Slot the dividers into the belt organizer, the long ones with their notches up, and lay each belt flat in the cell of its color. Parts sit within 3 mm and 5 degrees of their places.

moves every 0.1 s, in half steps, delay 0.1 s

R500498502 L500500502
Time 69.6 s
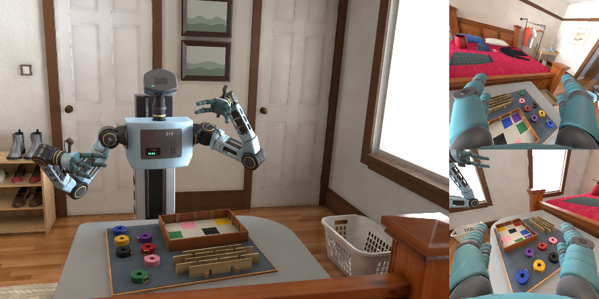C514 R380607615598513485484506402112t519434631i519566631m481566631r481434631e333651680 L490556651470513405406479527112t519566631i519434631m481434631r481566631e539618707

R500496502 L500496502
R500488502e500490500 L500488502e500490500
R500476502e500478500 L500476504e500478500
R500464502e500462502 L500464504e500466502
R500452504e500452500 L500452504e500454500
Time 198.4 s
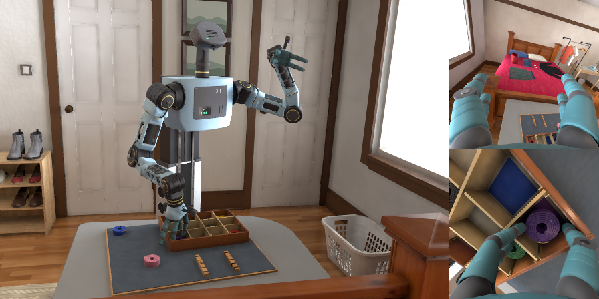C514 R461668604508598517457519412054t519496632i519567630m481592615r481472631e414608657 L565502663512513402403479486112t519566631i519434631m481434631r481566631e586564734

Rt500497498i500499501
Ri500497502
R498490500i500497502
R498472502i500499501
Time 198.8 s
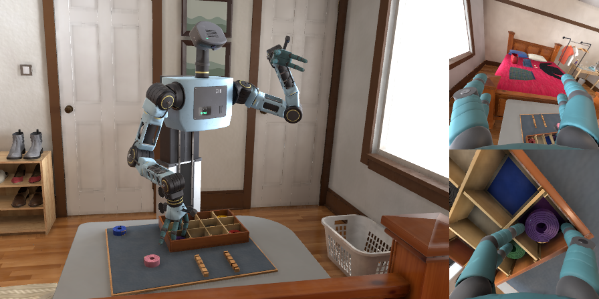C514 R460668604508598517457519412055t519493630i519565631m481592615r481472631e413608657 L565502663512513402403479486112t519566631i519434631m481434631r481566631e586564734

R500448502i500501499
R500428502i500502499
R495424495500496500500i500502499
R488436483498490500500
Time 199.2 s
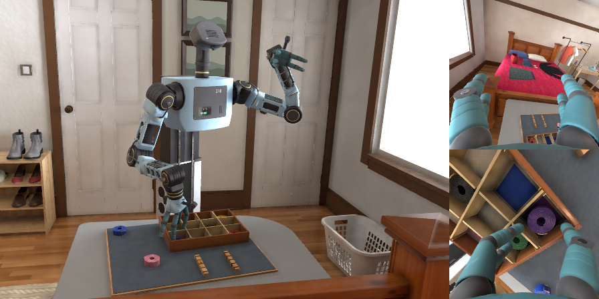C514 R460659604508598517457518412056t519493630i519565631m481592615r481472631e413608657 L565502663512513402403479486112t519566631i519434631m481434631r481566631e586564734

R478458468496480500500
R466480452492470501500
R457494441490462501500
R452502433490458499500
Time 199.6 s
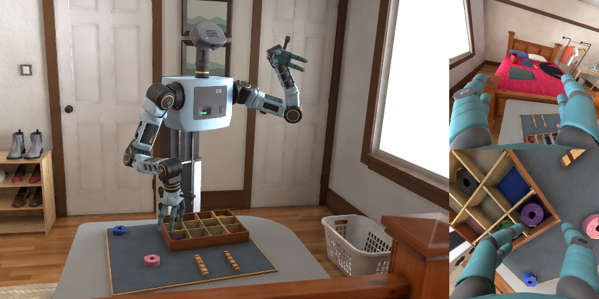C514 R456652597505599514471515405057t519493630i519566631m481592615r481472631e409606651 L565502663512513402403479486112t519566631i519434631m481434631r481566631e586564734

R452504433490458499500
R452504433488458499500
R452504433486458502500
R452504433486458502500
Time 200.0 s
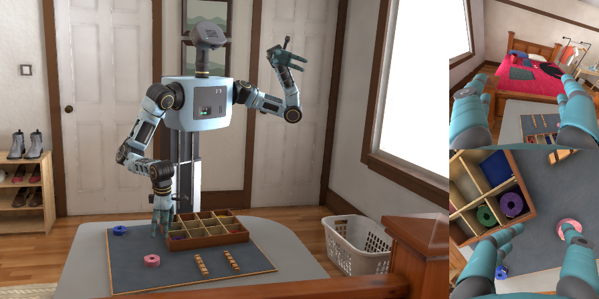C514 R447653585502600509495509401057t519493630i519566631m481592615r481472631e404602644 L564502663512513402403479486112t519566631i519434631m481434631r481566631e586564734

R452504433488458501500
R452504433488458499500
R454516437488460499500
R459536445490464499500
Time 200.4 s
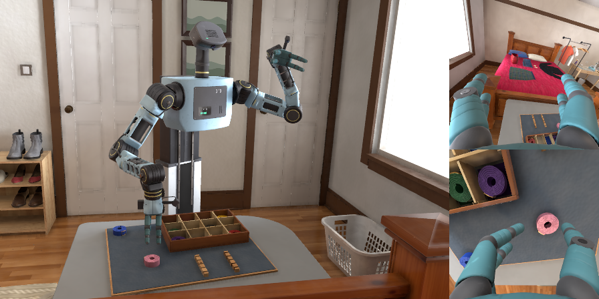C514 R439655573501600502520502402057t519493630i519566631m481592615r481472631e399598638 L564502663512513402403479486112t519566631i519434631m481434631r481566631e586564734

R467554458492472501500
R479562474494482501500
R491552489
hold
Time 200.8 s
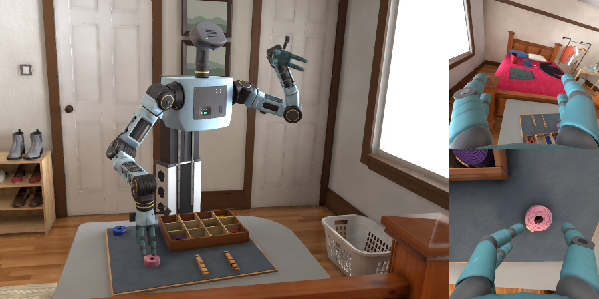C514 R435663568500600500532500405057t519493630i519566631m481592615r481472631e399597635 L564502663512513402403479486112t519566631i519434631m481434631r481566631e586564734

hold
R498502502498500500500
hold
hold
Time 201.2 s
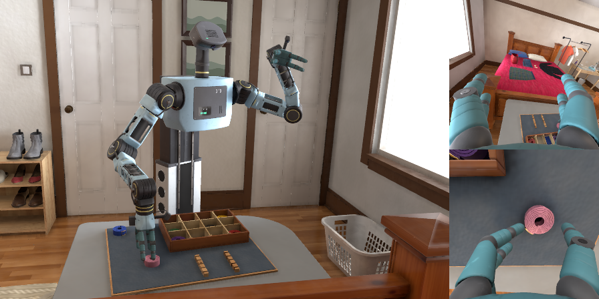C514 R435665567500600499533499405057t519493630i519566631m481592615r481472631e400598635 L564502663512513402403479486112t519566631i519434631m481434631r481566631e586564734

R500512502
R500526502
R500534502
R500532504
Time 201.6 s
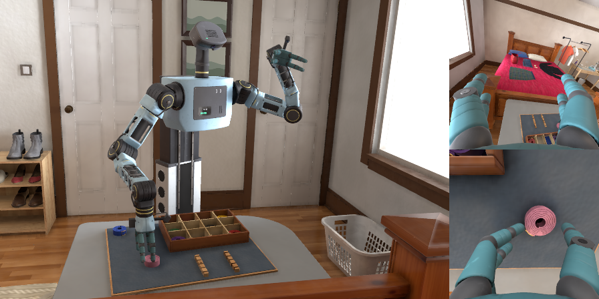C514 R435668567500600499532499405057t519493630i519566631m481592615r481472631e400598635 L564502663512513402403479485112t519566631i519434631m481434631r481566631e586564734

R498522504
hold
Ri500501500
hold
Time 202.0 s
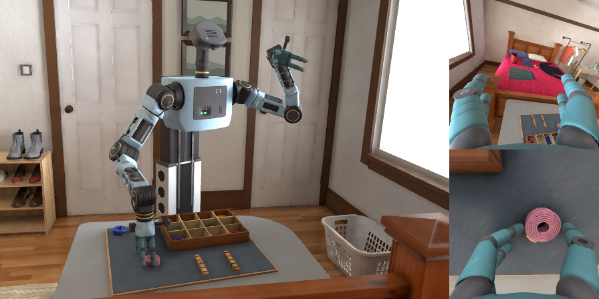C514 R435672568500600498533499405058t519493630i519567631m481592615r481472631e402599635 L564502663512513402403479486112t519566631i519434631m481434631r481566631e586564734

R500498500
hold
Rt500502500i500499500
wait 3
Rt500501499i500500499
Ri500502498
Rt500502498
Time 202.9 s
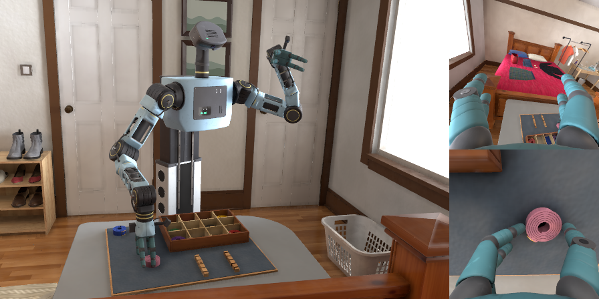C514 R435672567500600498533499405057t519495630i519568630m481592615r481472631e402599635 L564502663512513402403479485112t519566631i519434631m481434631r481566631e586564734

Ri500498500
Rt500500501i500495501
Rt500499501i500494502
Rt500498502i500491503
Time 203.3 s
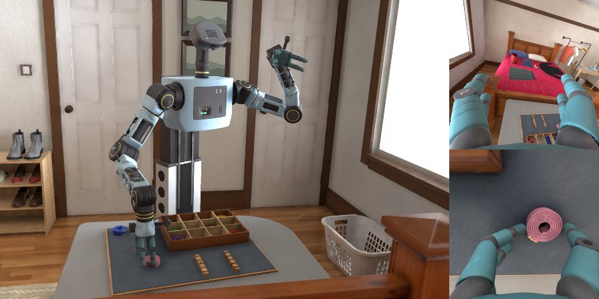C514 R435672567500600498533498405055t519495630i519566629m481592615r481472631e402599635 L564502663512513402403479485112t519566631i519434631m481434631r481566631e586564734

Ri500492503
Ri500493503
hold
R498496502t500503498i500495503
R498468502t500504497
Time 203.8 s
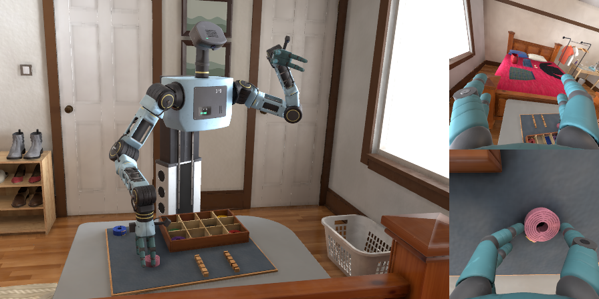C514 R435672567500600498532498405054t519493631i519564631m481592615r481472631e402599635 L564502663512513402403479486112t519566631i519434631m481434631r481566631e586564734

R501436506500498500500
R507406525502492500500
R518400552504484503500t500501500i500501499
R531424587507472505500t500501501i500504497
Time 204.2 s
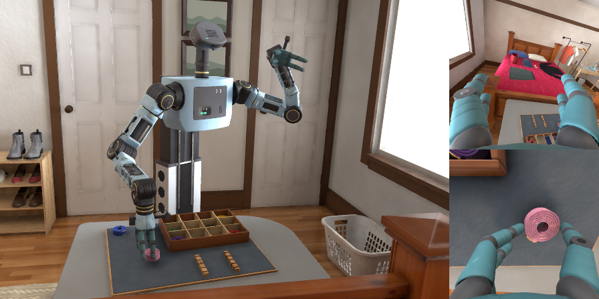C514 R436661569500600498535498406054t519494629i519564632m481592615r481472631e397596637 L564502663512513402403479486112t519566631i519434631m481434631r481566631e586564734

R540456614509464509500t500502501i500504497
R546484631511458509500t500501500i500501498
R549494637513456508500i500497501
R540498618511462507500t500499500
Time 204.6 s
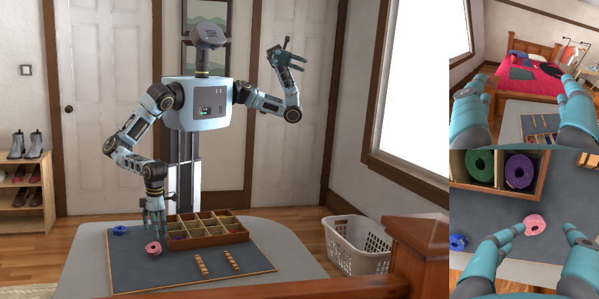C514 R442654587495600502553504415055t519496630i519567629m481592615r481472631e392595643 L564502663512513402403479486112t519566631i519434631m481434631r481566631e586564734

R525498578509476505500t500499500
Ri500498501
hold
hold
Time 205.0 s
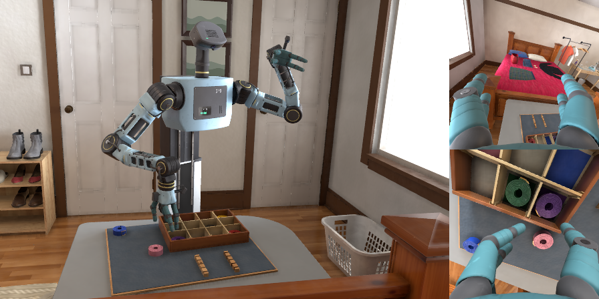C514 R447653600492600505564509424053t519495630i519564631m481592615r481472631e392594645 L565502663512513402403479486112t519566631i519434631m481434631r481566631e586564734

R498500500500500500500t500499500i500501500
hold
Ri500502500
Ri500502500
Ri500502500
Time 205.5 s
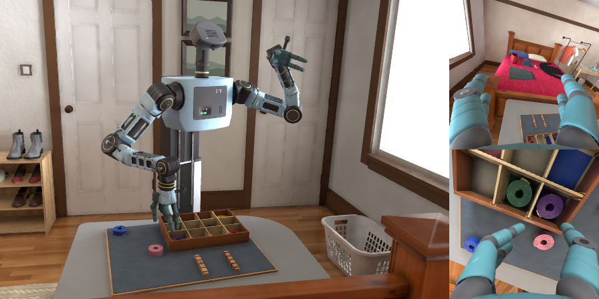C514 R447653600491599505564509424057t519494630i519567631m481592615r481472631e392594645 L565502663512513402403479486112t519566631i519434631m481434631r481566631e586564734

hold
R500498502i500501500
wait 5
R486502488498510496500
R475502473495522495500
R460504456491534493500
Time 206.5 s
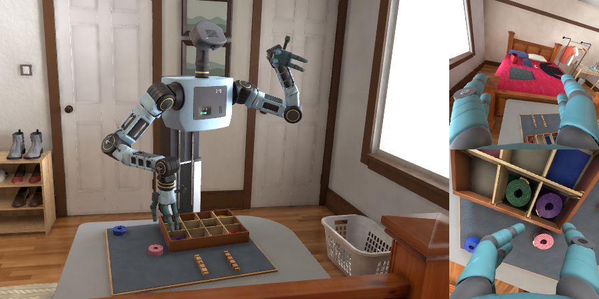C514 R446653599493600505562508422057t519494630i519567631m481592615r481472631e391594645 L565502663512513402403479486112t519566631i519434631m481434631r481566631e586564734

R453508447491542491500
R451522443489544491500
R456542449491540491500
R467558464491528493500
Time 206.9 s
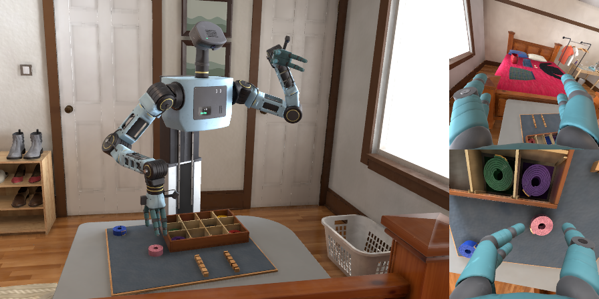C514 R438657589499600501540501408057t519494630i519567631m481592615r481472631e392595649 L564502663512513402403479486112t519566631i519434631m481434631r481566631e586564734

R481564480494516497500
R491546491496508498500
hold
hold
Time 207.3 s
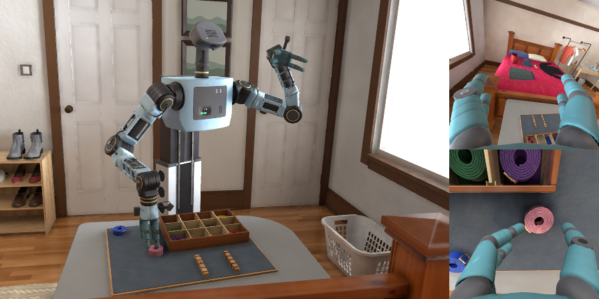C514 R435665586501600499533498405057t519494630i519567631m481592615r481472631e394597650 L564502663512513402403479486112t519566631i519434631m481434631r481566631e586564734

R500502502
hold
hold
R498512502
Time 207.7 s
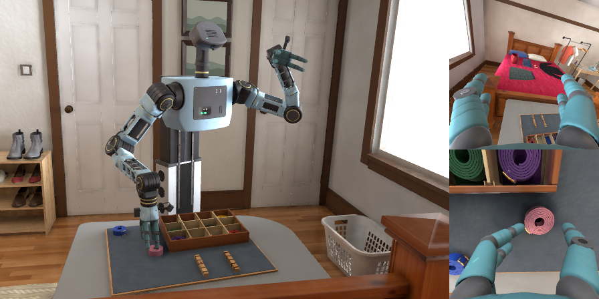C514 R435666586501600498533498405057t519494630i519567631m481592615r481472631e394597650 L564502663512513402403479486112t519566631i519434631m481434631r481566631e586564734

R498526502
R498536502
R498534502
R500522502
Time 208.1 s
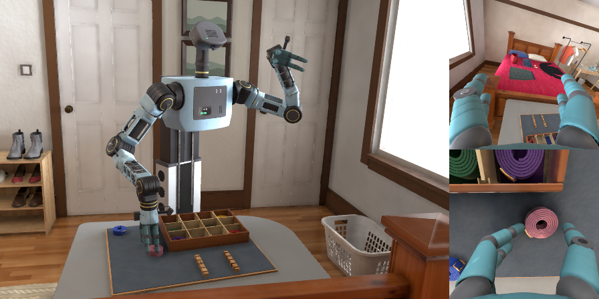C514 R435671586501600498533498405057t519494630i519567631m481592615r481472631e395598650 L564502663512513402403479485112t519566631i519434631m481434631r481566631e586564734

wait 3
Rt500501500i500498500
hold
Ri500498500
Ri500497500
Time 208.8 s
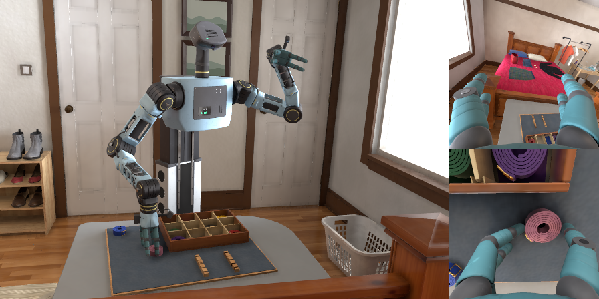C514 R435672586501600498533498405055t519494630i519566630m481592615r481472631e395598650 L564502663512513402403479486112t519566631i519434631m481434631r481566631e586564734

Rt500501499
Rt500502499i500495501
Rt500502498i500493502
Rt500503498i500492502
Ri500491503
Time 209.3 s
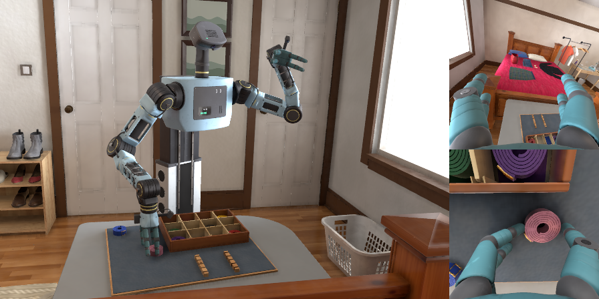C514 R435672586501600498533498405054t519494629i519564630m481592615r481472631e395598650 L564502663512513402403479486112t519566631i519434631m481434631r481566631e586564734

Rt500504499
hold
hold
R498478500
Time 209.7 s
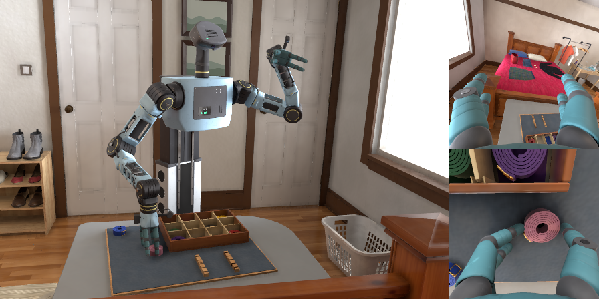C514 R435672586501600498533498405053t519494630i519563631m481592615r481472631e395598650 L564502663512513402403479486112t519566631i519434631m481434631r481566631e586564734

R498456500
R498426500
R501412506500498502500
R508418519502492502500
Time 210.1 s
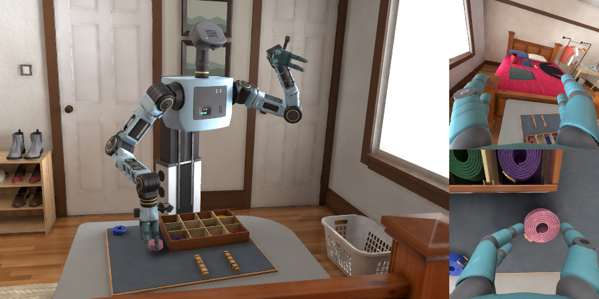C514 R435664586501600498533498406053t519494630i519563631m481592615r481472631e394597650 L564502663512513402403479486112t519566631i519434631m481434631r481566631e586564734

R518438536504484503500
R530464563509472507500
R538482582509464509500
R544492595511458509500
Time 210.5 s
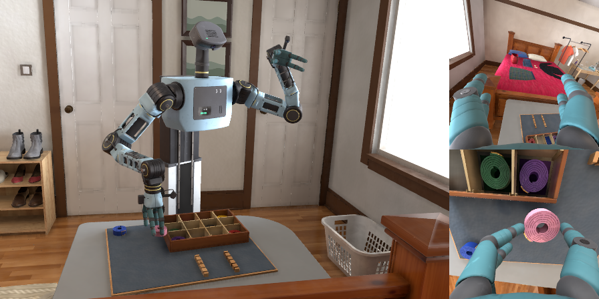C514 R439654593498600500542501409053t519494630i519563631m481592615r481472631e391595651 L564502663512513402403479485112t519566631i519434631m481434631r481566631e586564734

R546496601511456509500
R549498603513456508500
R549498603513456508500
R549498603513454508500
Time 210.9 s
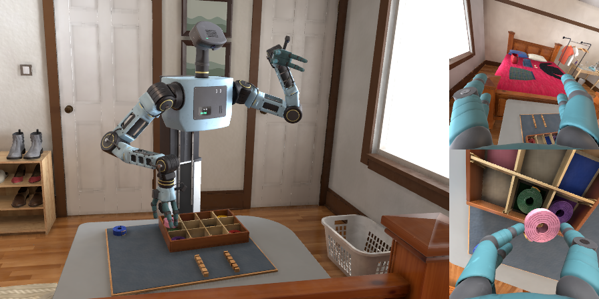C514 R448654611491599506566510425053t519494630i519563631m481592615r481472631e389593651 L564502663512513402403479485112t519566631i519434631m481434631r481566631e586564734

R549498603511454509500
R549498603511454509500
R546500599511458509500
R538506584511464507500
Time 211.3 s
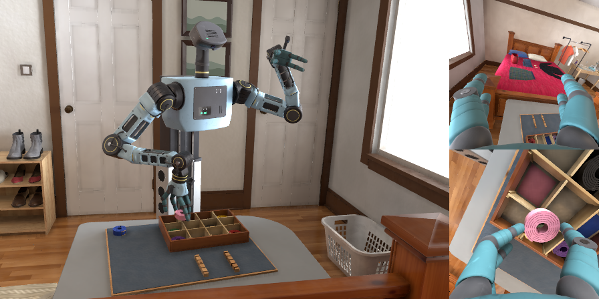C514 R456653628483598508582518446053t519494630i519563631m481592615r481472631e392596648 L565502663512513402403479485112t519566631i519434631m481434631r481566631e586564734

R530512565509472505500
R517512540506482503500
hold
hold
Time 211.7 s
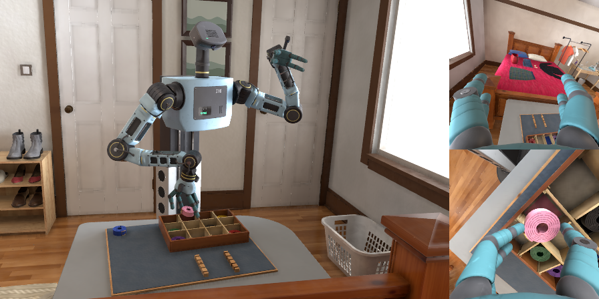C514 R460655636479597509588523458053t519494630i519563631m481592615r481472631e396599647 L565502663512513402403479485112t519566631i519434631m481434631r481566631e586564734

hold
hold
R502522498
R504542498
R504554498
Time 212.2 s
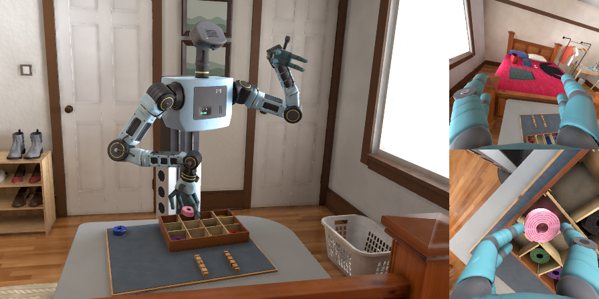C514 R460657636479597510588523458053t519494630i519563631m481592615r481472631e397599648 L565502663512513402403479486112t519566631i519434631m481434631r481566631e586564734

R502550498
R500540500
R498530500500502498500
R496520502
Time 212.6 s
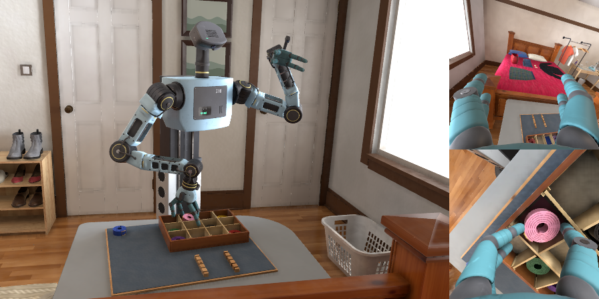C514 R460665636479597510588523458053t519494630i519563631m481592615r481472631e398600648 L565502663512513402403479485112t519566631i519434631m481434631r481566631e586564734

R498514502
hold
hold
hold
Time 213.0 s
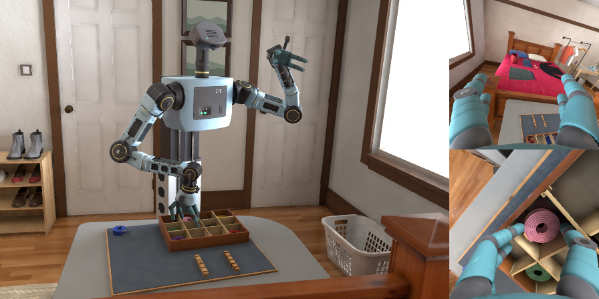C514 R460667636480597510588522457053t519494630i519563631m481592615r481472631e398600648 L565502663512513402403479486112t519566631i519434631m481434631r481566631e586564734

Rt500499500i500502500
Ri500500501
Rt500499501i500498502
R498500500i500498502
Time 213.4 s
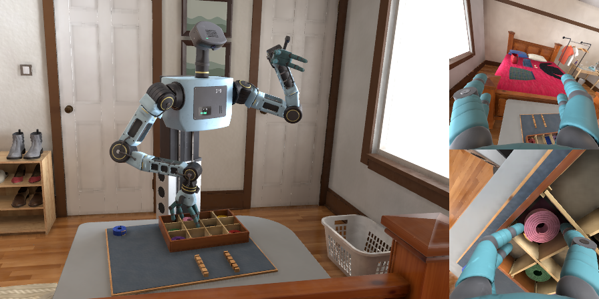C514 R460667636480597510588522457056t519492631i519564631m481592615r481472631e398600648 L565502663512513402403479486112t519566631i519434631m481434631r481566631e586564734

Rt500502500i500500501
Rt500503499i500503499
Rt500504498i500506497
Rt500504497i500507496
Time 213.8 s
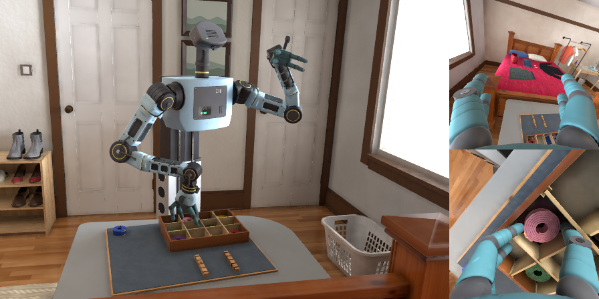C514 R460667636480597510588522457056t519494631i519566632m481592615r481472631e398600648 L565502663512513402403479486112t519566631i519434631m481434631r481566631e586564734

Ri500505497
Ri500506497
Rt499500501i500505497
Rt499498502
